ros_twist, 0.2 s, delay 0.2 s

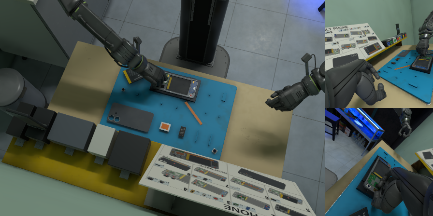R 415 -74 29, -3 2 -100, 11 99 1, 5, tips 14 27 91, 15 52 92, 5 36 62, -8 34 54, -18 34 48. L 433 323 144, -1 -50 -86, -86 44 -25, 5, tips 14 -27 91, 15 -52 91, 5 -37 62, -9 -34 55, -18 -33 50. Base. Camera 855 113 1068, -30 -12 -95, -28 96 -3

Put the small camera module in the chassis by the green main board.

right_twist: {linear: {x: 0.000, y: 0.000, z: 0.000}, angular: {x: 0.00, y: 0.00, z: 0.00}}
right_gripper: {position: 0.005}
right_thumb: {thumb_x: 0.000, thumb_y: 0.000, thumb_z: 0.000}
right_index: {index_x: 0.000, index_y: 0.000, index_z: 0.000}
right_middle: {middle_x: 0.000, middle_y: 0.000, middle_z: 0.000}
right_ring: {ring_x: 0.000, ring_y: 0.000, ring_z: 0.000}
right_little: {little_x: 0.000, little_y: 0.000, little_z: 0.000}
left_twist: {linear: {x: 0.000, y: 0.000, z: 0.000}, angular: {x: 0.00, y: 0.00, z: 0.00}}
left_gripper: {position: 0.005}
left_thumb: {thumb_x: 0.000, thumb_y: 0.000, thumb_z: 0.000}
left_index: {index_x: 0.000, index_y: 0.000, index_z: 0.000}
left_middle: {middle_x: 0.000, middle_y: 0.000, middle_z: 0.000}
left_ring: {ring_x: 0.000, ring_y: 0.000, ring_z: 0.000}
left_little: {little_x: 0.000, little_y: 0.000, little_z: 0.000}
cmd_vel: {linear: {x: 0.000, y: 0.000}, angular: {z: 0.00}}
